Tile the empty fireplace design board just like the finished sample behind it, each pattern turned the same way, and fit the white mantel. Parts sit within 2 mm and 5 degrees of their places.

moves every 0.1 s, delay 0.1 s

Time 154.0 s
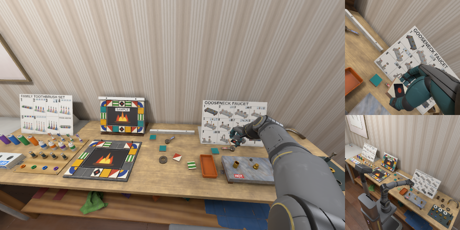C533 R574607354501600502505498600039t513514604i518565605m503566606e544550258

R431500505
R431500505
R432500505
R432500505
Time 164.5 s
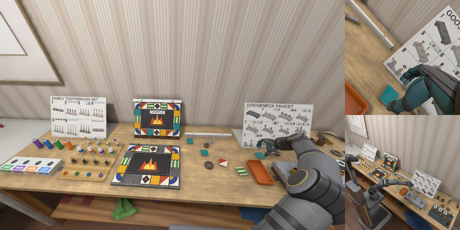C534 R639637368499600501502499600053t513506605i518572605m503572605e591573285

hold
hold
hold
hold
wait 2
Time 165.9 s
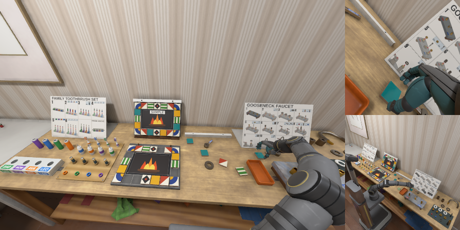C534 R640641368501600502501498600053t513506605i518572605m503572605e592574285

R500513501
R500510500t500502500i500498500m500497500
R500506500t500508500i500492500m500495500
R500504500t500510500i500495500m500495500
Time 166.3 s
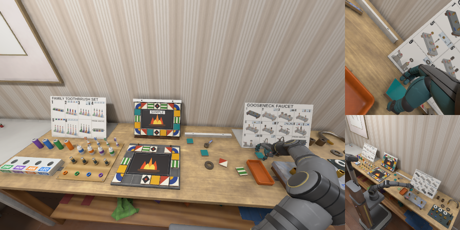C534 R640645369501600502501498600051t513507605i518571605m504570605e593575285

Rt500503500i500495500m500495500
Rt500499500i500498500m500495500
Rt500502500m500499500
Rt500510498i499494499m500499499
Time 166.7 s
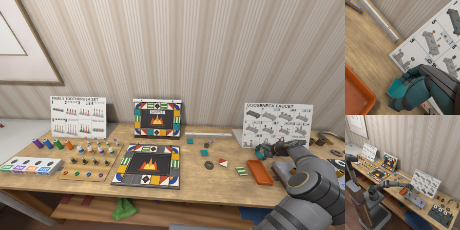C534 R640646369501600502501498600041t513512605i518565605m504566605e593575285

Rt501518497i499490498m500498499
R500498500t501518496i499489498m500496499
R499485500t501518497i500487498m500493499
R496471500
R482461501
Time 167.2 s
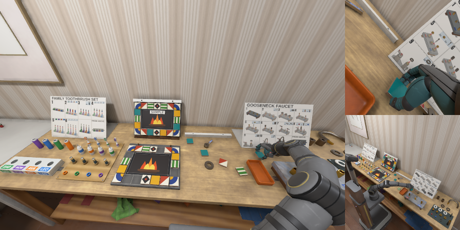C534 R639642368501600502501498600039t513514604i518565605m503566605e592574285

R465459502t501518496
R448468503
R439478503
R433489503
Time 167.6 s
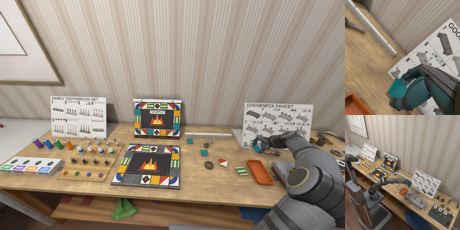C534 R627631369501600502502498600039t513514604i518565605m503565605e585566283

R432495502
R431498502
R432499502
R432500503499501501500
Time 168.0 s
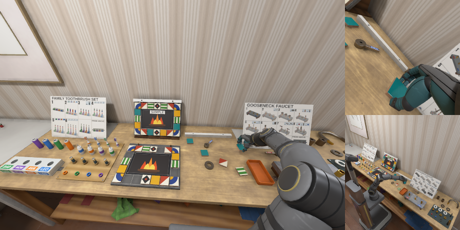C534 R600629370501600502502498600039t513514604i518565605m503565605e569554278

R431500503
R431500503
R431499502
R432499501
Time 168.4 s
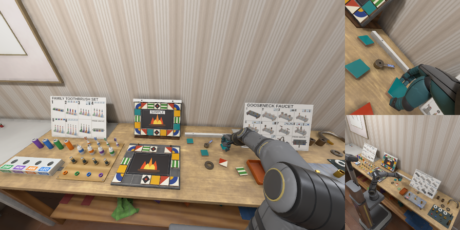C534 R576629370500600502503498600039t513514604i518565605m503565605e558551275

R432499500
R432499497
R432499493
R433499489
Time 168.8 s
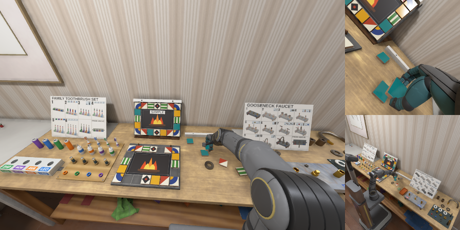C534 R552629369501600502502498600039t513514604i518565605m503565605e550549271

R433500486
R434500482500501501500
R435500479
R437499475
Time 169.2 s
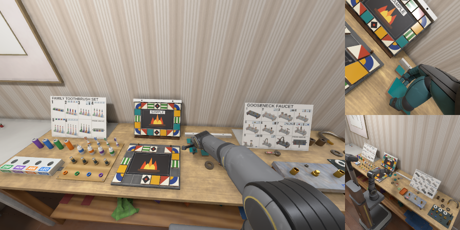C534 R531629364501600502503498600039t513514604i518565605m503565605e546548268

R438499473
R438500472
R438500472t502518497
R438500472499501501500
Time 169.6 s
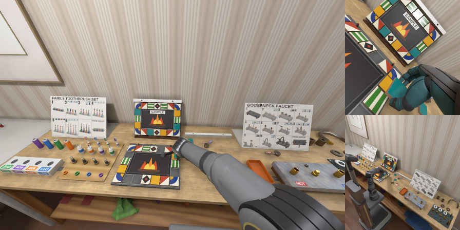C533 R509629354501600502503498600039t513514604i518565605m503565605e543548264

R438499472
R438499471
R439500471
R439502471e492508536
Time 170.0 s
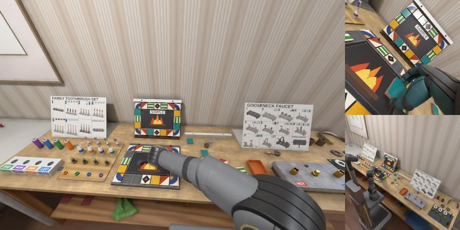C533 R484629343500600501504498600039t513513605i518565605m503565605e540549270

R440505472
R444510474
R451516477
R465521483
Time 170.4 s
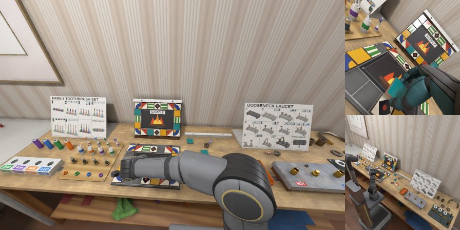C534 R464632333500600501504499600039t513513605i518565605m503565605e534554284

R479522490
R491516495
hold
hold
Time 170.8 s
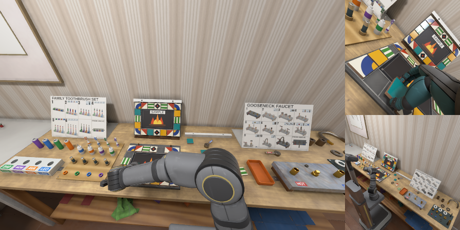C534 R458638330500600502504499600039t513513605i518565605m503565605e530557288

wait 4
R502499501
hold
R502499501
hold
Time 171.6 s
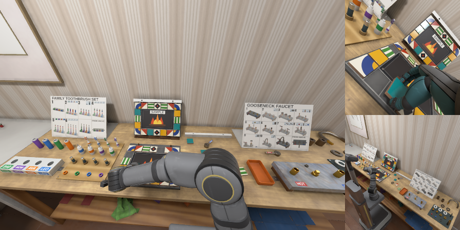C534 R459638330500600501504499600039t513513605i518565605m503565605e530557288

hold
R501504500501501499500
R502508500501502497500
R501511499
R501510499
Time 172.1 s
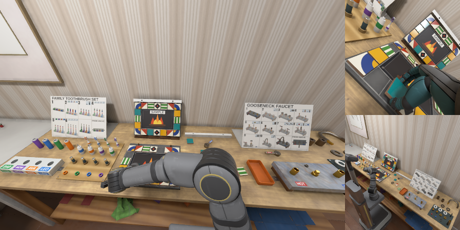C533 R459640330502600502506498600039t513513605i518565605m503565605e528558289

R501508500
R501506501
hold
R501502500t501514498i500491499m500495499
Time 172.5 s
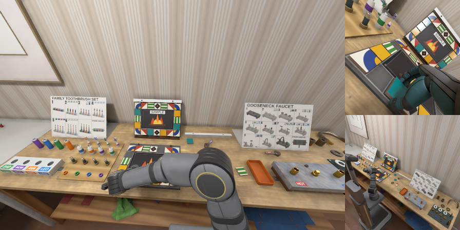C534 R459643330503600502506498600039t513513605i518565605m503565605e527559290

R501501500t500505500i500497500m500498500
R501501500t500499500i500501500m500501500
R501501500t500499500i500501500
Rt500498500i500502500m500502500
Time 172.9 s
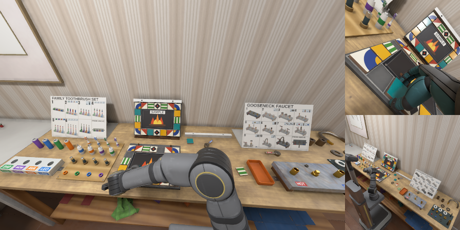C534 R459644330502600502506497600042t513512605i518566606m503567605e527559291

Rt500498500i500502500m500503500
Rt500494500i500506500m500506500
Rt500495500m500505500
Rt500497500m500503500
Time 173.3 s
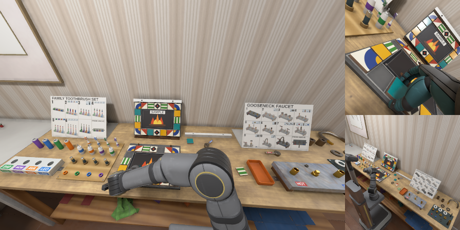C534 R459644330502600502506498600052t513507605i518571606m503571605e527559291

Rt500505500i499496500m500495500
Rt500508500i499491500m500495500
Rt500504500i500491500m500495500
Rt500504500i500495500m500495500
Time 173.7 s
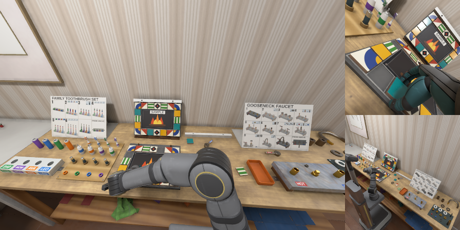C534 R459644330502600502506498600043t513511605i517566606m503568605e527559291

Rt500499500i500500499m500495500
Rt500506499i500495499m500499500
Rt501513498i500491498m500498499
Rt501519496i500488498m500496498
R501498500t501517497
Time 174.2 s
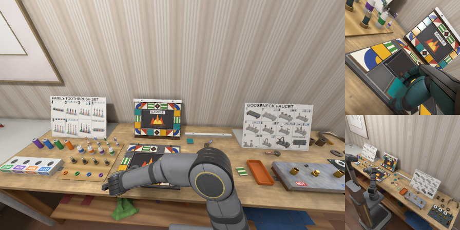C534 R459644330502600502506498600040t513513605i518564605m503566605e527559291

R501496500t501518497i499486498m500494499
R501492501
R501489501
R501489500
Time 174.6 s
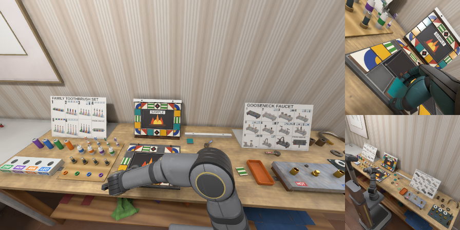C534 R459642330503600502506498600039t513513604i517564605m503565605e528559290

hold
hold
hold
R501499501
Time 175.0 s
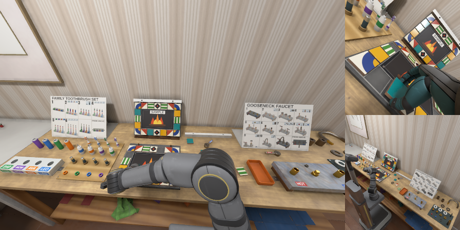C534 R459640330502600502506498600039t513513605i517564605m503565605e528558289

hold
R501499501500501501500
R501500501500501503500
R500503501499501503500
R500506501
R500507501
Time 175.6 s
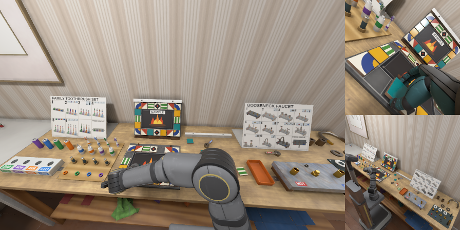C533 R459641330500600502507498600039t513513605i517564605m503565605e528558289

R501506500
R501504500t501517497i500488498
R501503500
R501502500t501509499i500494499m500497499
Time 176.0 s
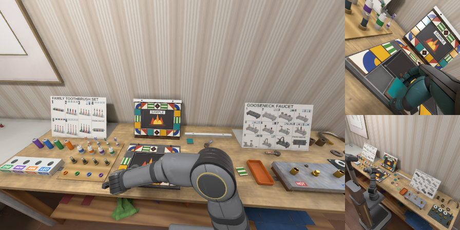C534 R459643330500600501507499600039t513513605i518564606m503565605e528559290

R501502500t501500500i499500500m500499500
Rt500499500i500501500m500501500
Rt500499500i500502500m500502500
Rt500499500i500502500m500503500
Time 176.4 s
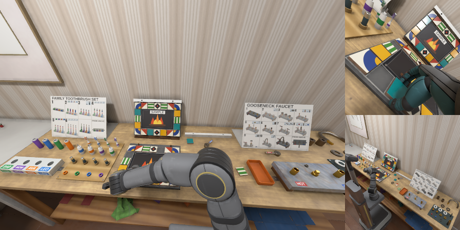C534 R459644330500600501507499600043t513511605i517566606m503566605e528559290

Rt500498500i500503500m500503500
Rt500494500i500506500m500505500
Rt500496500
hold
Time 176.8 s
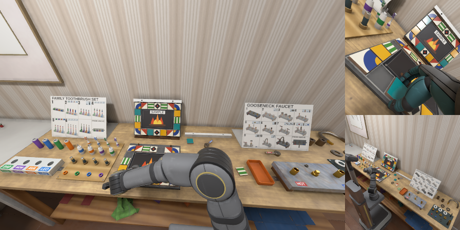C534 R459644330500600501507499600052t513507605i518571606m503571605e528559290

R501496500
R502484500
R506470502500498500500
R516459505500493500500e525482476
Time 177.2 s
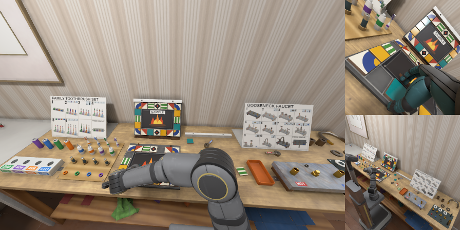C534 R459639330500600501506499600053t513506605i518572606m503572605e529557288

R528456509500487499500
R539463511500481498500
R546474513500478498500
R549486514500477498500
